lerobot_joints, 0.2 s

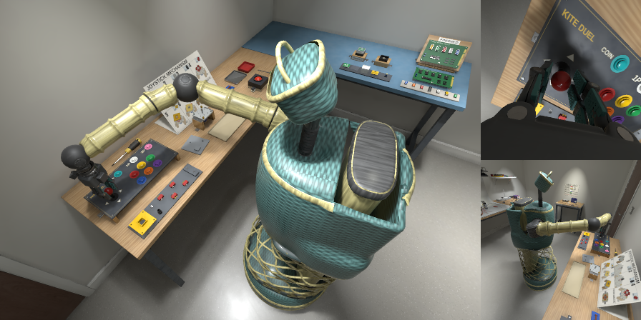R joints 104 -1 76 68 109 83 -121, 798 247 109, 0 0 -100, 13 -99 0, 40. Torso joints 521. Base. Camera 28 513 980, 27 -55 -79, -93 -37 -5
{"j1.pos": 104.3, "j2.pos": -0.9, "j3.pos": 76.4, "j4.pos": 68.4, "j5.pos": 108.6, "j6.pos": 82.7, "j7.pos": -121.0, "grip.pos": 36, "t1.pos": 521.2, "forward.pos": 0.0, "left.pos": 0.0, "turn_left.pos": 0.0}

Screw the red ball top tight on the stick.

{"j1.pos": 103.6, "j2.pos": -0.8, "j3.pos": 77.5, "j4.pos": 68.4, "j5.pos": 107.5, "j6.pos": 83.5, "j7.pos": -133.8, "grip.pos": 0, "t1.pos": 521.2, "forward.pos": 0.0, "left.pos": 0.0, "turn_left.pos": 0.0}
